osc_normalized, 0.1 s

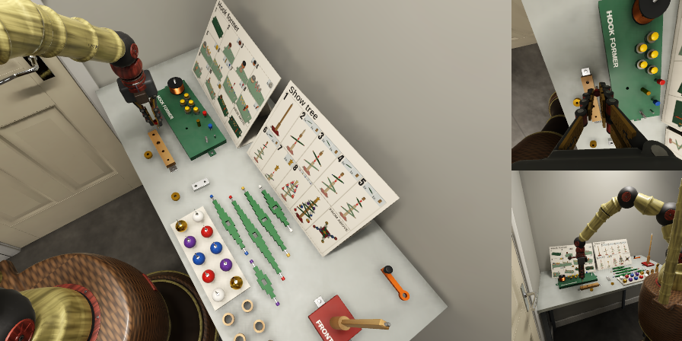R 515 380 100, 1 0 -100, 94 -33 1, 11. Base. Camera 350 -272 877, 32 33 -89, 73 -69 1

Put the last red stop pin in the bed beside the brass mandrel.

[0.099, -0.059, 0.002, 0.000, 0.000, 0.000, 1.00, 0.000, 0.000, 0.000]
